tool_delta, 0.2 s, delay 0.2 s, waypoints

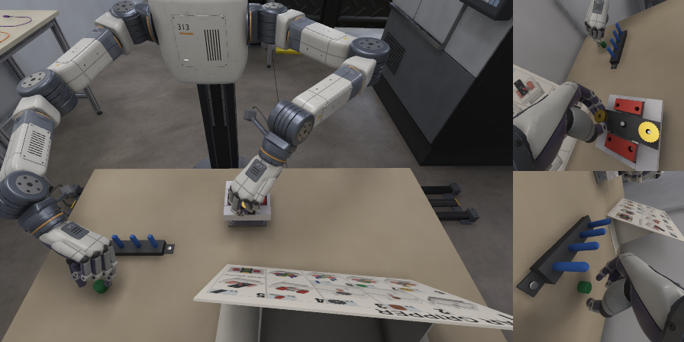R -332 566 197, 1 82 -57, 100 0 2, 24, tips 15 20 125, 15 73 126, 6 44 74, -10 40 66, -21 39 60. L -15 513 357, 0 100 0, 73 0 68, 18, tips 16 -31 124, 23 -64 125, 6 -63 125, -10 -41 57, -21 -40 52. Camera 607, 1 74 67, 100 -1 0

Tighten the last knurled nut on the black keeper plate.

R500500500500500500499t500501500i500500500m500500500r500500500l500500500 L501499499499500587485t501477491i499512496m500510495r500500500l500499499
